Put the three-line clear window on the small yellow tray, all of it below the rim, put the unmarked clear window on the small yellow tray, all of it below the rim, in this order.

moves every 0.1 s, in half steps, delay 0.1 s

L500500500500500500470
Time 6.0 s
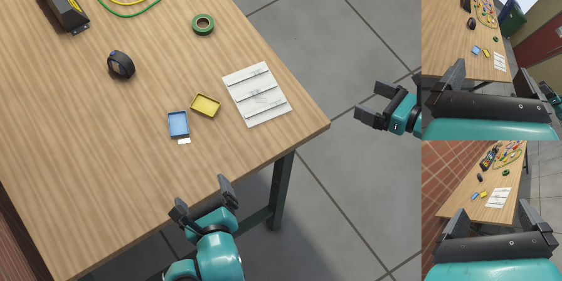C564 R580856454418517555557525578094 L486837389480527594585457531094

L497508514498502502500
L490522535493504505500
L486538561489506507500
L480548580485508511500
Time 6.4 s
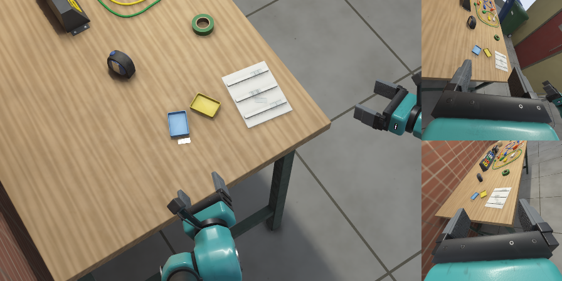C564 R580856454418517555557525578094 L485840395481530594587461530068

L479556592483510512500
L479558592483512512500
L477560592483510510500
L477560590485510511500
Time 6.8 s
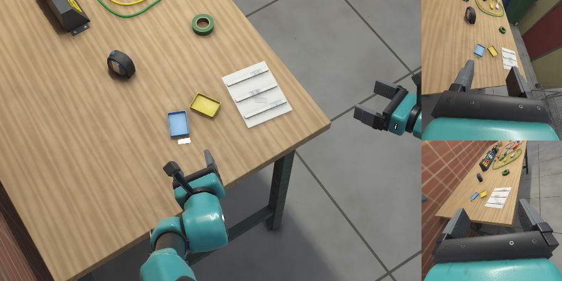C564 R580856454418517555558525578094 L480852414485540591592472527064

L479562588485510513500
L479566588483510512500
L479568588483510512500
L479572586483510512500
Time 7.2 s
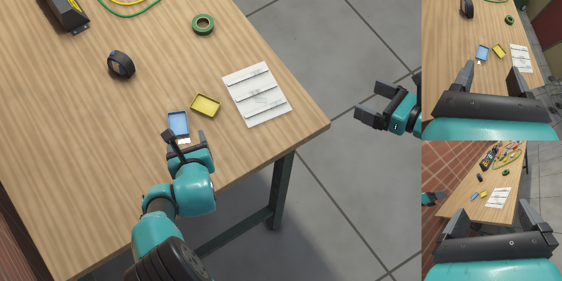C564 R580856454418517555558525578094 L476866434488549586596483523064

L482576579483510512500
L483580573483510512500
L486582561485510511500
L490578541487508509500
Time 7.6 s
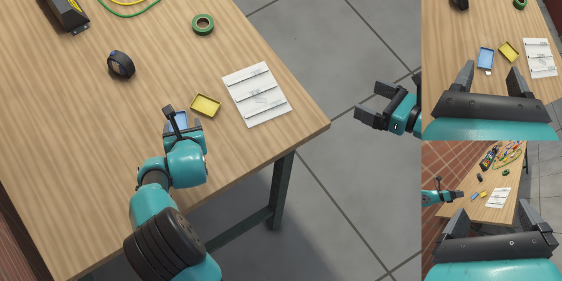C564 R580856454418517555558525578094 L472883451489559580598495517064

L494562523491506507500
L497538508
L498514500
L500508498
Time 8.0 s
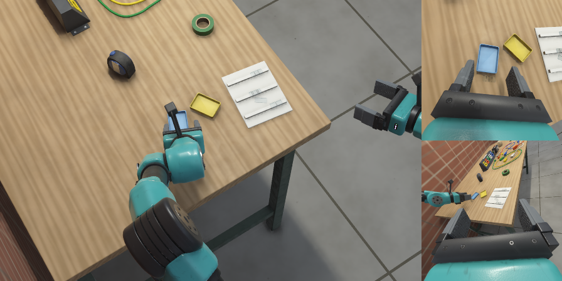C564 R580856454418517555557525578094 L471894455490563577599500513064

L500504500
hold
hold
L500502500498500500483
L502514498
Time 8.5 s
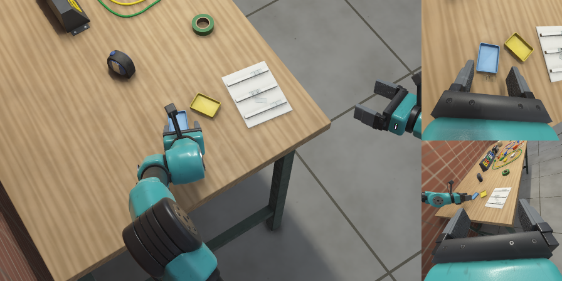C564 R580856454418517555557525578094 L471895455490563577599500513064

L502524498500500500477
L500530498
L500528500
L502520500
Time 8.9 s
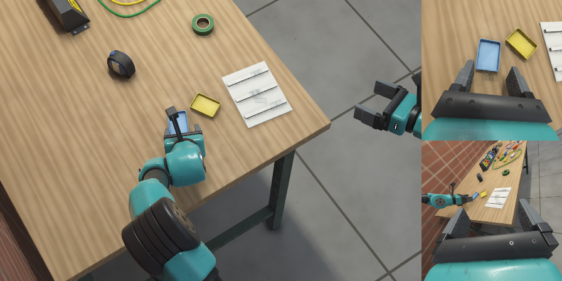C564 R580856454418517555557525578094 L471899455490563577599500513064

L500510500
L500506500
hold
hold
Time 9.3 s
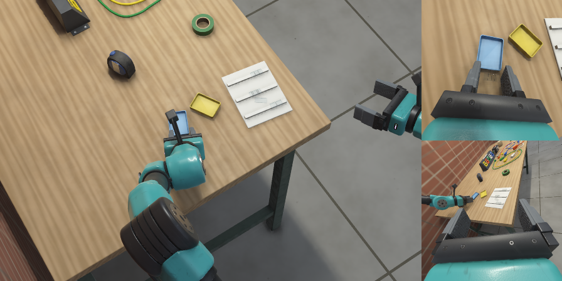C564 R580856454418517555557525578094 L471902455489563577599500513042

L504504500500500500496
L504502500
hold
L500502500498500500496
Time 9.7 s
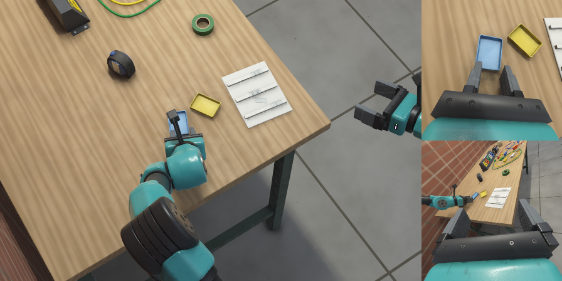C564 R580856454418517555557525578094 L472902455489563577599501514038

hold
L500502500500500500496
hold
L500502500500500500496
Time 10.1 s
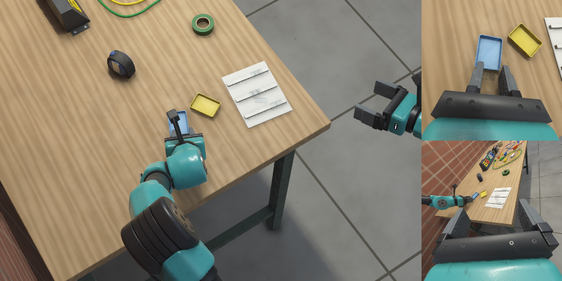C564 R580856454418517555557525578094 L472902455489563577599500514032

hold
L500502500500500500496
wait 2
L500490500
L502478502
L503466506508506499500
L509462513518512500500
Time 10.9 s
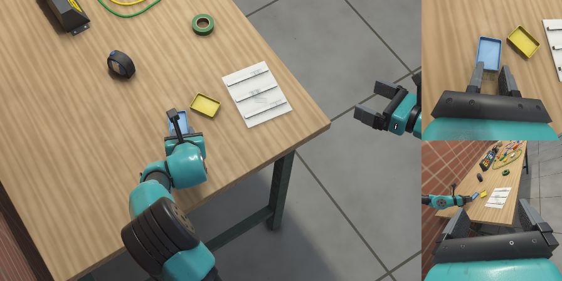C564 R580856454418517555557525578094 L472900455489563577599500514032

L514466523522518500500
L521472534520524498500
L524478541516528498500
L528484543512530499500
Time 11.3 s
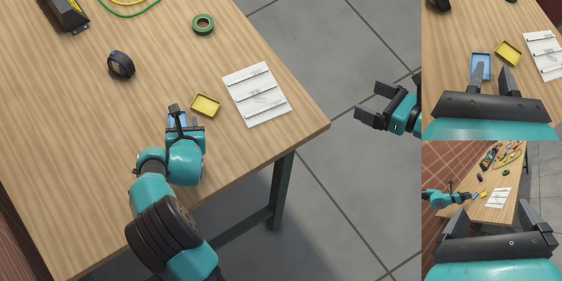C564 R580856454418517555557525578094 L474892460500551586600499501032

L528490545508532499500
L528496545502532500500
L528502545496532502500
L528504547491530505500
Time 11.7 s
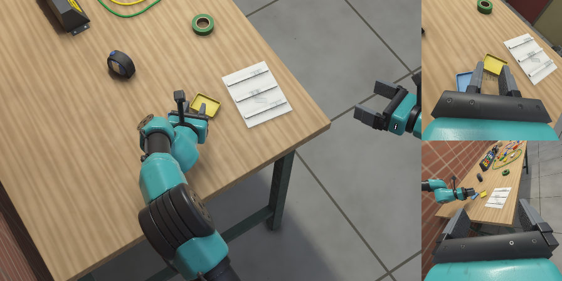C564 R580856454418517555557525578094 L480890469521545587597499477032

L528510547485528509500
L526514545481524510500
L519520534479516510500
L512524523481510510500
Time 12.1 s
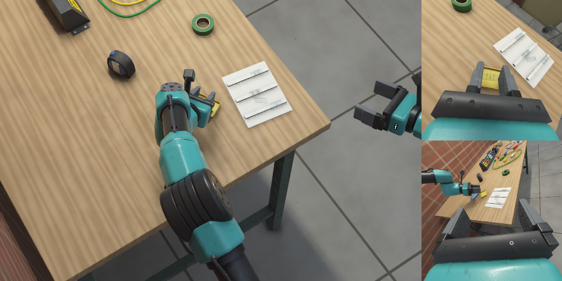C564 R580856454418517555558525578094 L486892479536555576590500457032

L507524513487506507500
L504520504496502504500
hold
hold
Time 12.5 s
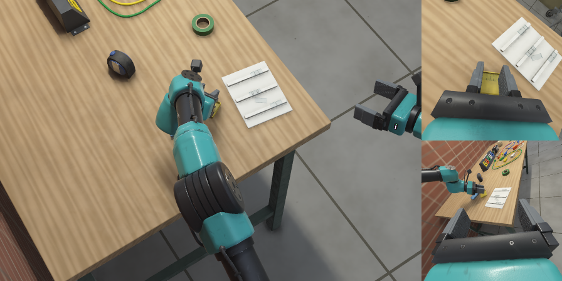C564 R580856454418517555557525578094 L488896483537563568588500452032

hold
L498512498
L498520498
L498518500
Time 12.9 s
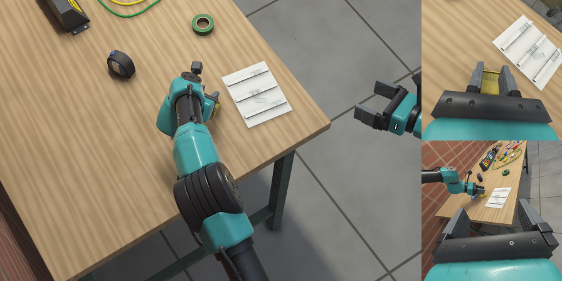C564 R580856454418517555557525578094 L488898483537563568588500452032

L500510502
L500510502
L500510502
L500506500
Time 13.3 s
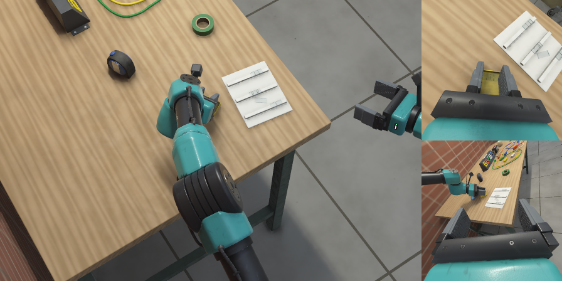C564 R580856454418517555557525578094 L488901483537563568588500452032

hold
hold
L500504500498500498510
L500500500498500498503
L500500500500500500500
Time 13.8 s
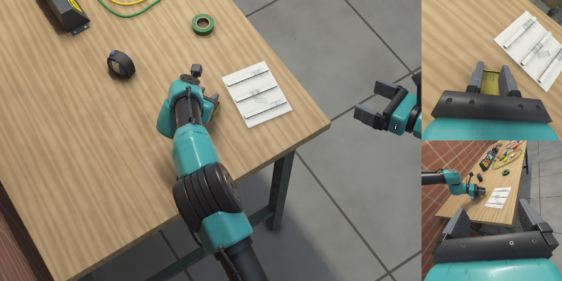C564 R580856454418517555557525578094 L488901483537563568588500452036

hold
hold
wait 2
L500488500
L502474500500498500500
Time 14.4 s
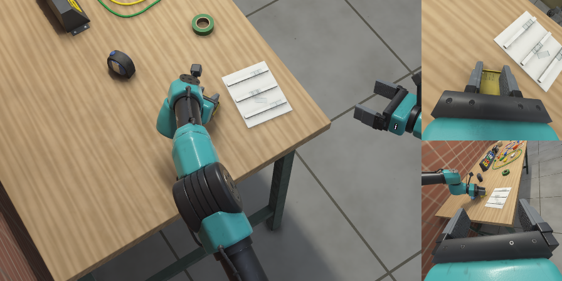C564 R580856454418517555557525578094 L488901483537563568588500452035

L502470500502488498500
L504476500504476496504
L508476501505468494500
L516478502503464494500
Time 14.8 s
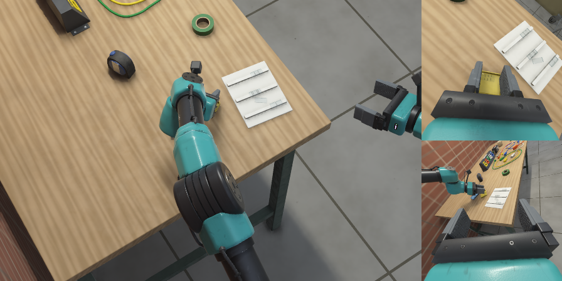C564 R580856454418517555557525578094 L488895483531561573592500461039

L520482500502464496500
L524486500502464498500
L524488500502464498500
L526490501500464498500
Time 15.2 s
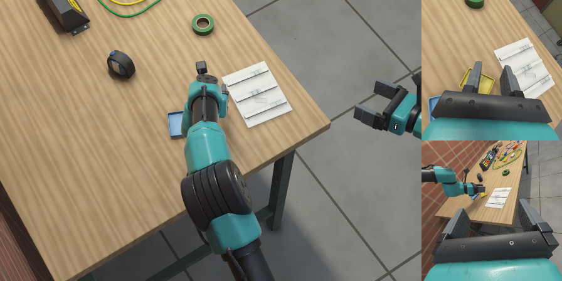C564 R580856454418517555557525578094 L492891483513559580599497487039

L526492501498462498500
L530492503498462500500
L528496501498464500500
L528498499498464500500
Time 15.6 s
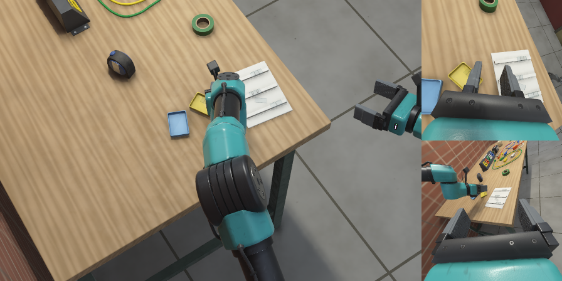C564 R580856454418517555557525578094 L498889483491559581599495515039

L528498499498462502500
L528498501498462502500
L528498501498462502500
L528498501496464502500
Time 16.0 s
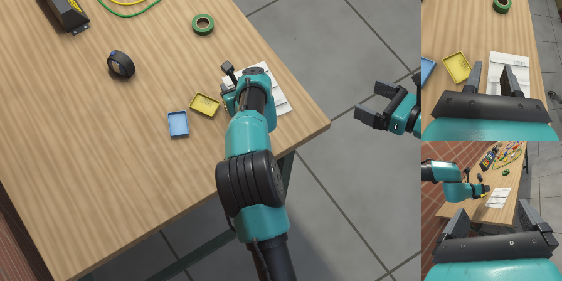C564 R580856454418517555557525578094 L504888483469559574591496542039

L526502501496464500500
L526502501496462500500
L526502499496462500500
L526502499496464500500
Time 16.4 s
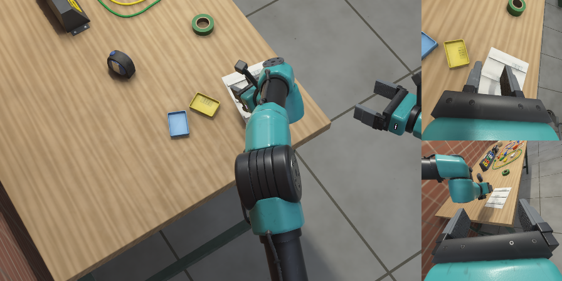C564 R580856454418517555557525578094 L510888483450561561576497565039

L524504498496464500500
L524506500496464498500
L524508500496464498500
L522508498496464496500
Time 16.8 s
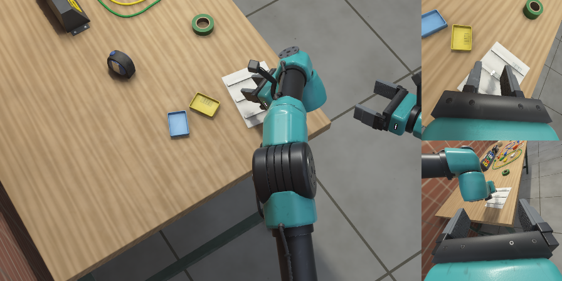C564 R580856454418517555557525578094 L516889482436564543555498583039

L522510498497462494500
L520512498497464494500
L516516500494468495500
L508516499496474496500
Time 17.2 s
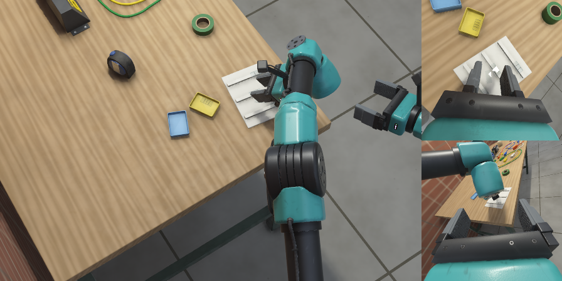C564 R580856454418517555557525578094 L521891482430568523530499595039

L504518498498484496500
L500518500
L500514500
hold
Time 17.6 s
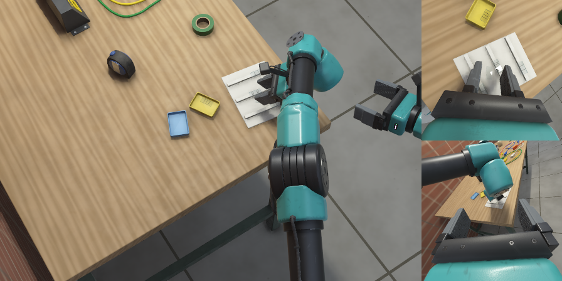C564 R580856454418517555557525578094 L522895482430570512517500598039

hold
L498502500500500500480
L498508500500498500500
L498512500
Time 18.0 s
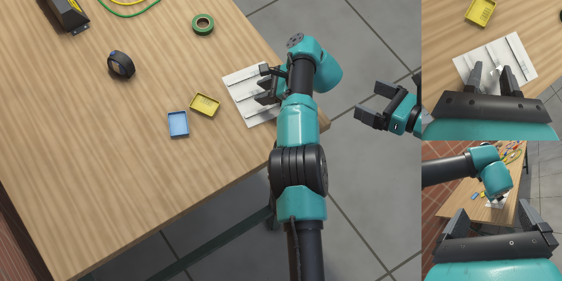C564 R580856454418517555557525578094 L522896482429570512517500598032

L500512500
L500512500
L500512500
L500512502
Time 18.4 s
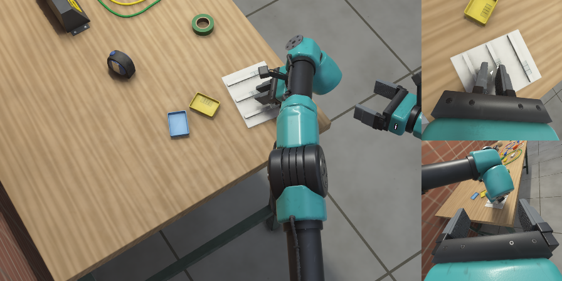C564 R580856454418517555557525578094 L522899482429570512517500599019

L500512502
L500512500
L500508500
L500508500
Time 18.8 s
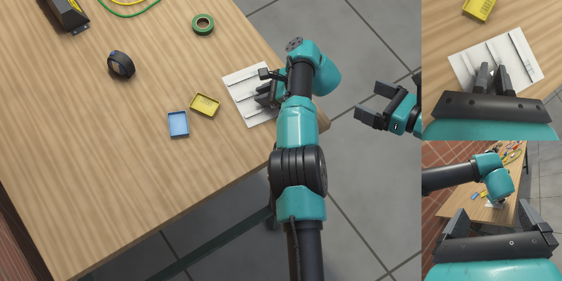C564 R580856454418517555557525578094 L522901482429570512517500599018

hold
hold
L500504498
L498502498500500500496
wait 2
L500502500498500500496
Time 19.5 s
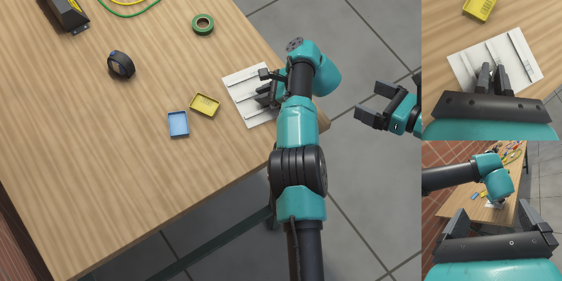C564 R580856454418517555557525578094 L522901482429570512517500599015

hold
L500502500500500500496
hold
hold
L500498496500496500500
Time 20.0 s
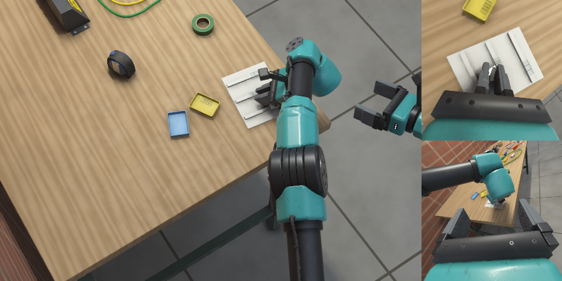C564 R580856454418517555557525578094 L522901482429570512517500599014

L501494494500492500500
L500484496
L496474498500500500500
L476462498500510500500
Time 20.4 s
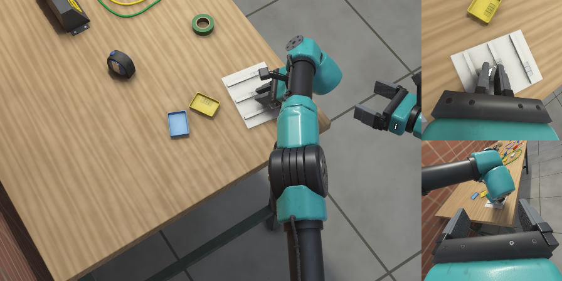C564 R580856454418517555557525578094 L522899481429570510513500599014

L452456495500518500500
L425464491500522500500
L407480487500524498500
L399492486500526498500
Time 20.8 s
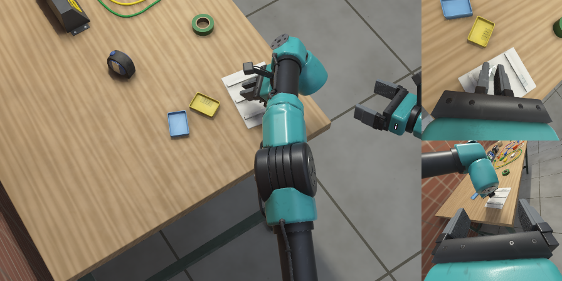C564 R580856454418517555557525578094 L509891480431569519527500596014

L403502488500526500500
L415520490500524500500
L437530492500520500500
L466528495500512500500
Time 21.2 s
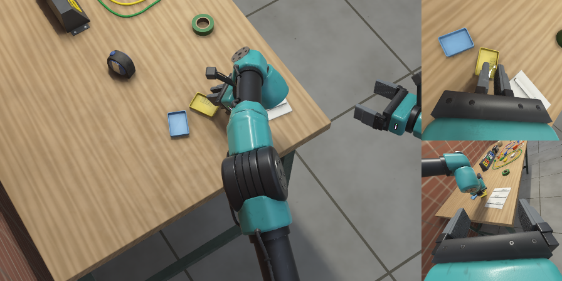C564 R580856454418517555557525578094 L490893477436570531544500590014

L488520497
L500510500
L500504500
hold
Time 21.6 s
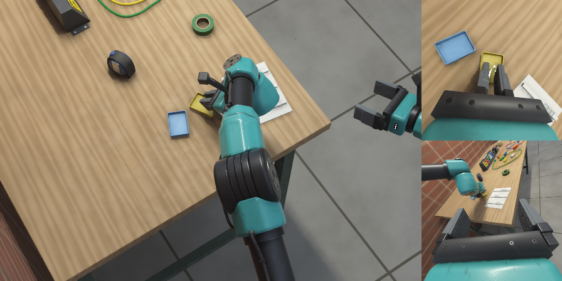C564 R580856454418517555557525578094 L487897477437570534547500588014

hold
L500510498500494500500
L500518498500488500500
L500518498
L498512496
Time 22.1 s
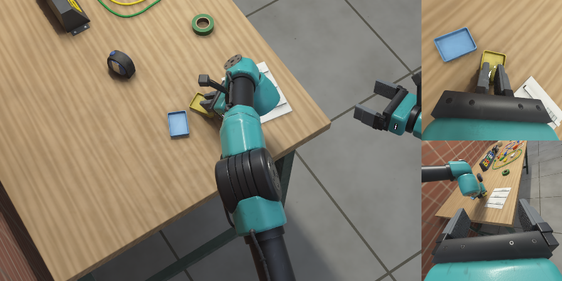C564 R580856454418517555557525578094 L487899477435570530542500591014

L498508498
L500508500
L500506500500498500500
hold
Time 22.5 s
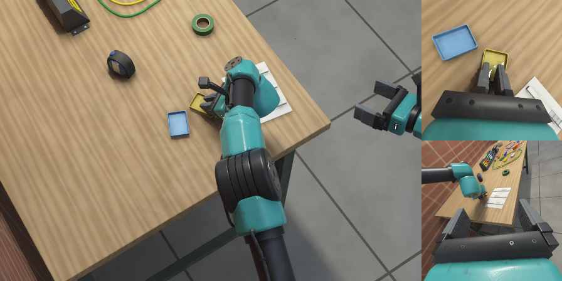C564 R580856454418517555557525578094 L487901476435570530542500591014

hold
L500502500500500500510
L500502500500500500503
hold
